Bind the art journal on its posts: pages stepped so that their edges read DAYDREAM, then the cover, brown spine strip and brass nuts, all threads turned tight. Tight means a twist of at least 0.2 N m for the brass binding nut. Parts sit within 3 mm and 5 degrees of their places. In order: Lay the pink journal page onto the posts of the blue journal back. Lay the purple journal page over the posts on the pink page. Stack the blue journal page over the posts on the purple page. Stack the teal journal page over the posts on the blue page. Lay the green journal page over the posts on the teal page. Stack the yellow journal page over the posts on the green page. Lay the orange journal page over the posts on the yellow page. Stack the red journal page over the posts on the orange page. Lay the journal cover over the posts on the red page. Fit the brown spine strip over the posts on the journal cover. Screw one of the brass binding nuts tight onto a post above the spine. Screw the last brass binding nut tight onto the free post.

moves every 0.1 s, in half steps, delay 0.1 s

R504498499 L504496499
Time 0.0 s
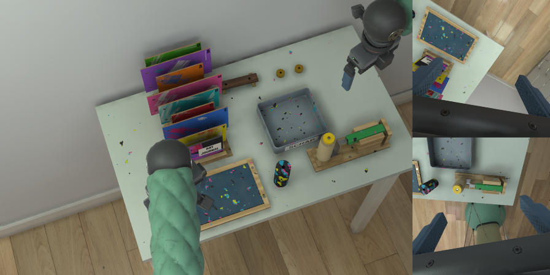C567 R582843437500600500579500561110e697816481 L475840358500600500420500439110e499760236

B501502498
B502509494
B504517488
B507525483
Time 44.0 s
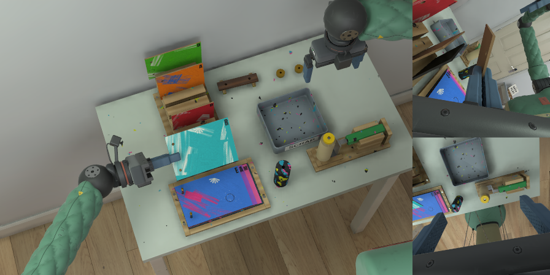C567 R563843438500600500595500530110e685817441 L472890403594507534526420445002e391846266

L513530461465498489500
L513530463467498493500
L511532463467498493500
L511532463466498495500
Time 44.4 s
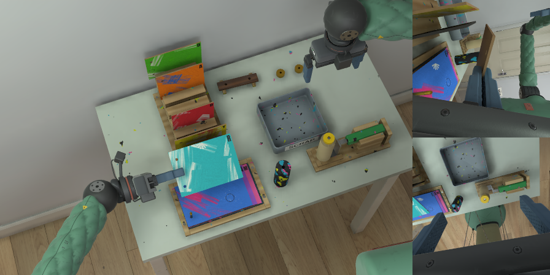C567 R562843438500600500595500530110e685817441 L474897395594510534521407469002e391846261

L511534465464498497500
L510536469466496501500
L510538473465494507500
L507540477471496508500
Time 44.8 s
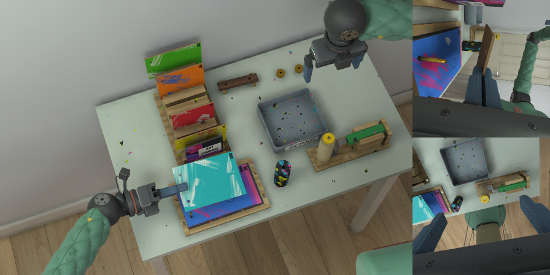C567 R562843438500600500595500530110e685817441 L475906388593518533520402495002e392846257

L506540485481498505500e496498516
L505532491489500505500
hold
L502502498
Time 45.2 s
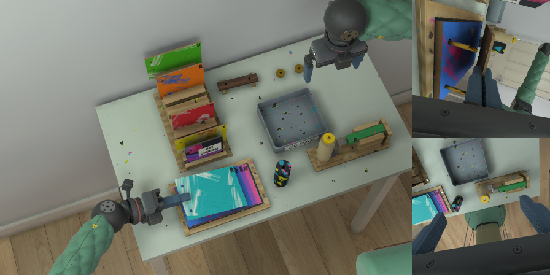C567 R562843438500600500595500530110e685817441 L476914385591526532524403509002e391845258

hold
hold
L500500498503498496500
L500504498503498494500
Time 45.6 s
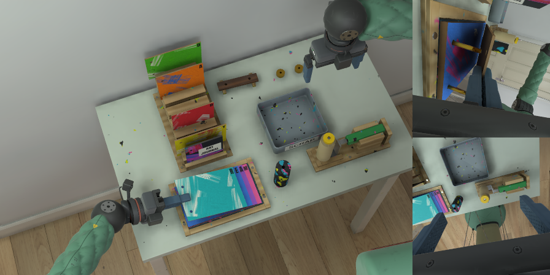C567 R562843438500600500595500530110e685817441 L476914385591526532524403508002e391846258

L502508498503500492500
L502510500503500492500
L502514498503500490500
L502512498503500490526
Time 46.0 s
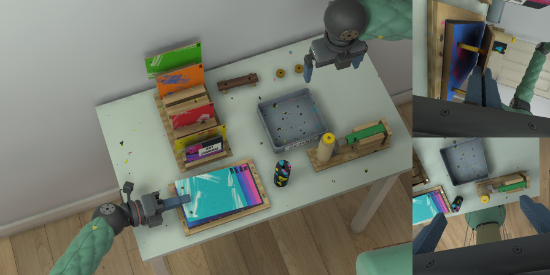C567 R562843438500600500595500530110e685817441 L476916385592519533518402506002e391847260

L502506500503500494500
hold
hold
L502496498
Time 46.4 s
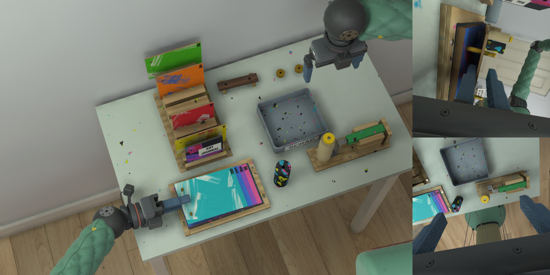C567 R562843438500600500595500530110e685817441 L476918385593515533514401505028e391848261

hold
hold
hold
L477496489
L452494481502500500491
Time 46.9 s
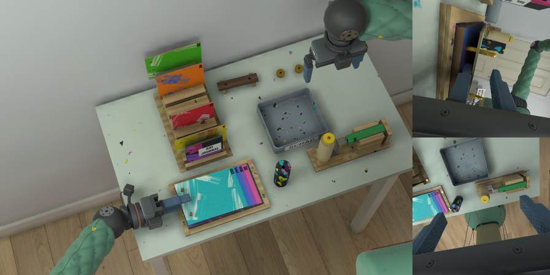C567 R562843438500600500595500530110e685817441 L474918384593515533515401505028e391848260

L443490490506500501500
L445486507514500504500
L457482534523500509500
L474480557531500512500
